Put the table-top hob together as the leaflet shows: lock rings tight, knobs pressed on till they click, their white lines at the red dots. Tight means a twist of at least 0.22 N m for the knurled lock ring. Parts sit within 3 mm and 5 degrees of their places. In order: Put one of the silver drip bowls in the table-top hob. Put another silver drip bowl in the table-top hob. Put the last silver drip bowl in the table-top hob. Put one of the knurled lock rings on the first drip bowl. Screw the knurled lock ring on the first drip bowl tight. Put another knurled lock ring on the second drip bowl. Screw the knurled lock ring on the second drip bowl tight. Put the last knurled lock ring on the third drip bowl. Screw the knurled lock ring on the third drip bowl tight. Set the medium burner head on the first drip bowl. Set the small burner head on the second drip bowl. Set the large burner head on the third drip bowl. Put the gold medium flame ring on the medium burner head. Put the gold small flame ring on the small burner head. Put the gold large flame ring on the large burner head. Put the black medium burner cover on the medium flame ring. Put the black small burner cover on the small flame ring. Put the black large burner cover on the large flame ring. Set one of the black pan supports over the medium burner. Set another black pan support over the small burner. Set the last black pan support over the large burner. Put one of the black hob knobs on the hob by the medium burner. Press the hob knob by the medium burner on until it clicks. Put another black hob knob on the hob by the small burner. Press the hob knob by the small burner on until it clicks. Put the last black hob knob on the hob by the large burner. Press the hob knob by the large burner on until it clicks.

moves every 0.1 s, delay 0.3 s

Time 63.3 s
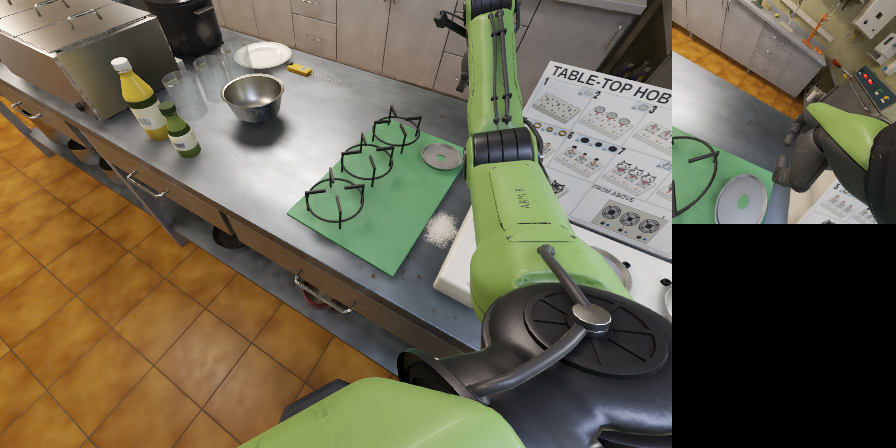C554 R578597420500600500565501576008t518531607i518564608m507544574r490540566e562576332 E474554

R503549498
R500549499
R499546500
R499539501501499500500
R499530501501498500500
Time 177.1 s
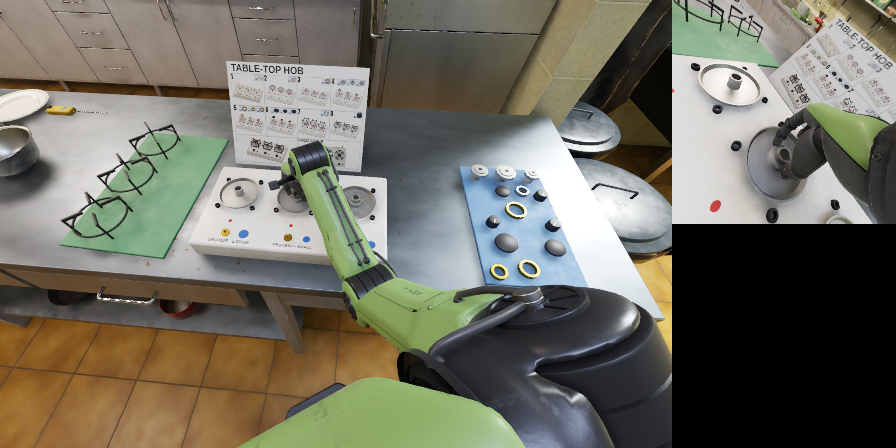C554 R470647380500600499456501590011t499527624i528563625m507543572r490540563e515621298 E474554

Ri494485495
Rt521517497i495485495
Rt516497502i494504500
Rt515494502i497506500
Rt512493501i499506500
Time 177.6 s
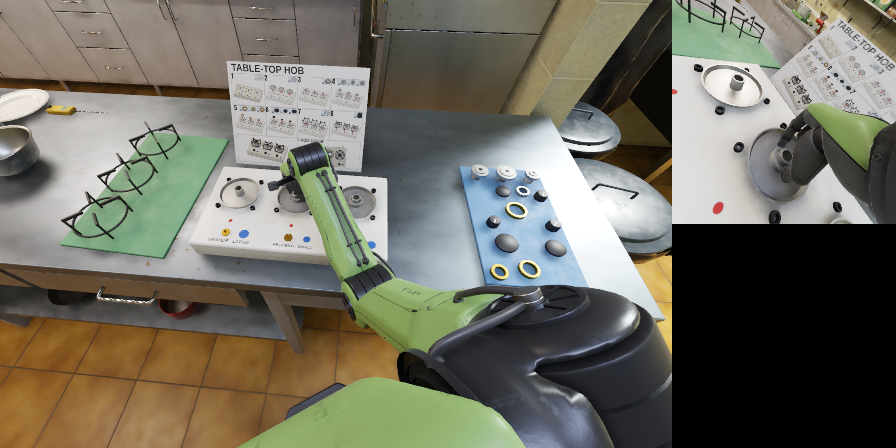C554 R470647380500600500456500590016t501524623i518566625m507543572r490540563e515621298 E474554

Rt499497500i505503500
Rt489501500i512499500
Rt483505500i516495500
Rt485508500i514493500
Rt494510500i506491499
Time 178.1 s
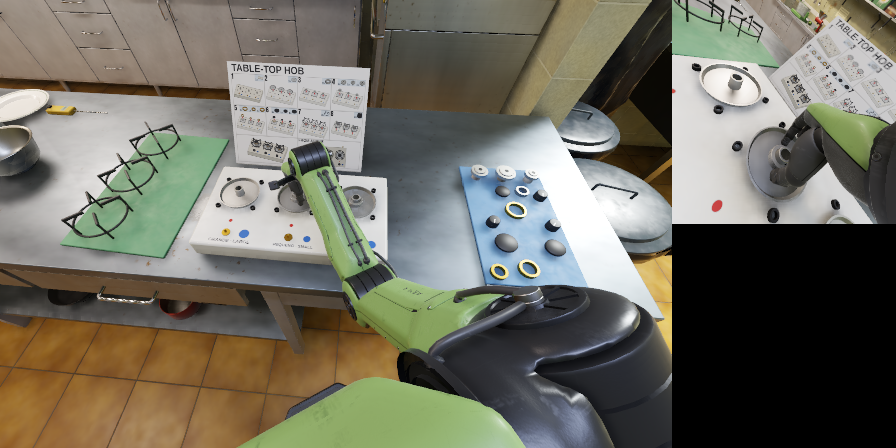C554 R471647380500600499457501590026t510517625i521573625m507543572r490540563e516621299 E474554

Rt505514500i496486498
Rt512518498i491482495
Rt515512499
Rt515512499i492487495
Ri491487495
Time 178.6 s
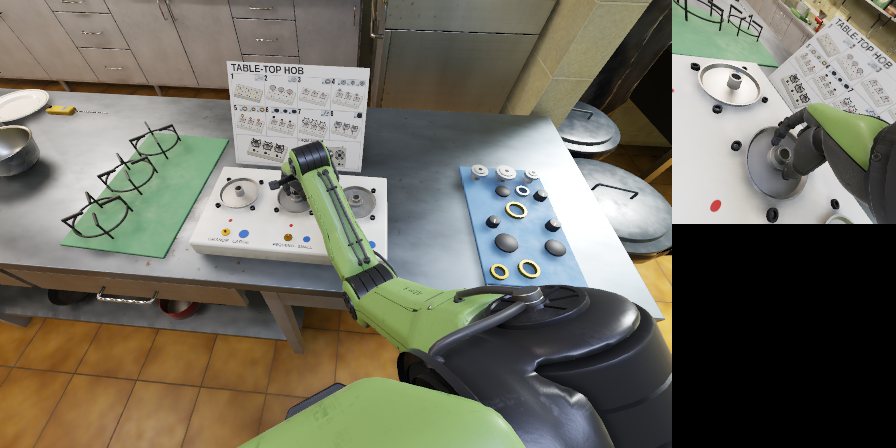C554 R471647380500600499457501590009t499528625i532562625m507543572r490540563e516621298 E474554

Rt515513498
Rt516513497i491487494
Rt518514496
Rt519515496i492486494
Rt520516497i493485495
